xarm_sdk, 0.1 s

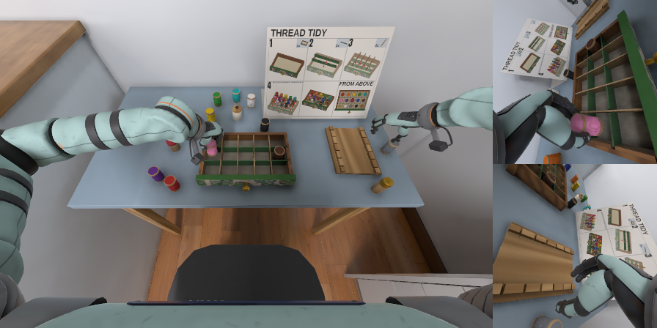R 502 -440 96, 12 -22 -97, 71 70 -7, 46, tips 13 10 105, 18 69 105, 3 69 105. L 468 108 95, 12 23 -97, -71 70 8, 28, tips 13 -18 104, 18 -60 105, 3 -59 105. Base. Head 0 52. Camera 132 -1 533, 52 0 -86, 0 -100 0
right.set_servo_cartesian([501.6, -440.1, 95.7, -175.8, 14.0, 135.5])
right.set_gripper_position(488)
right.move_thumb(12.7, 10.0, 104.7)
right.move_index(18.0, 69.1, 105.5)
right.move_middle(3.4, 68.8, 105.3)
left.set_servo_cartesian([467.6, 107.9, 95.1, 175.4, 14.2, -135.8])
left.set_gripper_position(298)
left.move_thumb(12.7, -18.3, 104.4)
left.move_index(17.6, -59.9, 105.2)
left.move_middle(3.3, -58.5, 104.9)
base.move(0.0, 0.0, 0.0)
head.move(-0.1, 51.6)

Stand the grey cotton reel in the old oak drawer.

right.set_servo_cartesian([506.5, -486.0, 91.0, -175.4, 14.2, 135.6])
right.set_gripper_position(487)
right.move_thumb(12.5, 9.8, 104.7)
right.move_index(18.0, 69.3, 105.5)
right.move_middle(3.4, 69.0, 105.3)
left.set_servo_cartesian([467.8, 108.1, 95.0, 175.4, 14.2, -135.8])
left.set_gripper_position(146)
left.move_thumb(13.6, -26.4, 102.7)
left.move_index(17.2, -53.8, 104.1)
left.move_middle(3.5, -55.6, 104.0)
